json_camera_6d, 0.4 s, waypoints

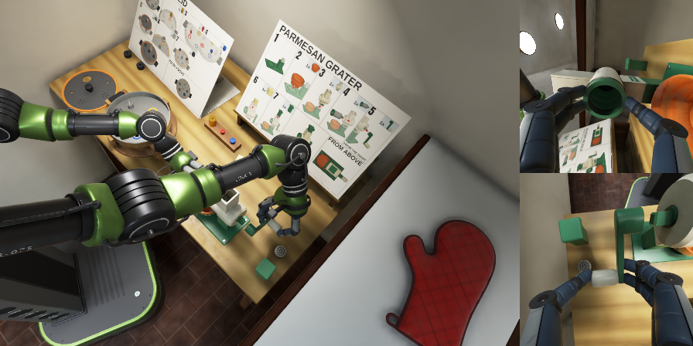R 36 139 879, -36 63 69, -71 -66 23, 39, tips 0 -27 144, 12 29 146, -12 29 146. L -129 50 877, 72 64 -26, -8 44 89, 50, tips 0 33 145, 12 -35 146, -12 -34 146. Camera 961, 10 -43 -90
{"right": {"position": [0.036, 0.139, 0.879], "rotation": [-0.603, 0.409, -0.685, -0.711, -0.664, 0.230], "gripper": 0.039, "thumb": [0.000, -0.027, 0.144], "index": [0.012, 0.029, 0.146], "middle": [-0.012, 0.029, 0.146]}, "left": {"position": [-0.129, 0.050, 0.877], "rotation": [-0.688, 0.624, -0.371, -0.079, 0.444, 0.892], "gripper": 0.050, "thumb": [0.000, 0.033, 0.145], "index": [0.012, -0.035, 0.146], "middle": [-0.012, -0.034, 0.146]}}

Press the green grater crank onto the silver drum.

{"right": {"position": [0.022, 0.127, 0.884], "rotation": [-0.609, 0.405, -0.682, -0.696, -0.686, 0.213], "gripper": 0.023, "thumb": [0.000, -0.002, 0.135], "index": [0.012, 0.006, 0.139], "middle": [-0.012, 0.006, 0.139]}, "left": {"position": [-0.129, 0.050, 0.877], "rotation": [-0.688, 0.623, -0.371, -0.078, 0.445, 0.892], "gripper": 0.035, "thumb": [0.000, 0.001, 0.133], "index": [0.012, -0.005, 0.137], "middle": [-0.012, -0.003, 0.137]}}
